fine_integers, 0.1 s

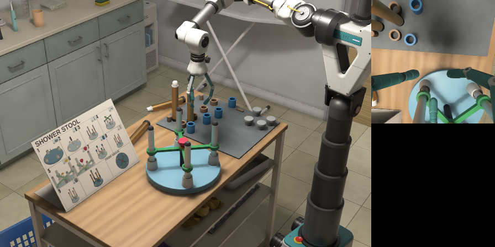R 333 -506 232, 0 0 -100, 27 96 0, 56, tips 0 -34 199, 30 17 199, -29 18 199. Base. Camera 1709 919 1383, -57 -62 -54, -74 68 0
33305,-50567,23172,4220,31084,-26,5579,0,-3429,19926,2996,1669,19911,-2941,1764,19924,0,0,0

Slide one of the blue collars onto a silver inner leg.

27644,-53996,21839,4235,31105,3,5606,0,-3395,19933,2955,1600,19930,-2928,1801,19929,5,6,2
